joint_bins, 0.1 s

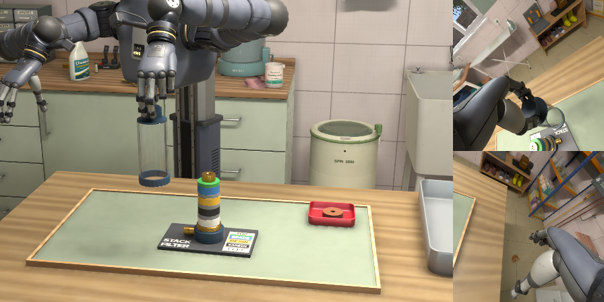R joints 81 15 -72 92 -134 94 -112, 594 7 240, 0 0 -100, 100 0 0, 96, tips 15 -12 123, 21 106 124, 4 106 125, -13 107 122, -28 104 102. L joints 119 60 -110 80 75 -73 51, 627 465 332, 0 0 -100, -86 -50 0, 31, tips 15 -24 124, 24 -69 125, 6 -69 125, -10 -43 56, -22 -42 51. Torso joints 749. Base. Camera 1605 1353 693, -77 -55 -33, -58 81 0

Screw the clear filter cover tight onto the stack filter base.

128 128 128 128 128 128 128 255 128 128 128 128 128 128 128 128 128 128 128 128 128 128 128 130 130 128 131 123 118 141 43 128 128 128 128 128 128 128 128 128 128 128 128 128 128 128 129 128 128 128
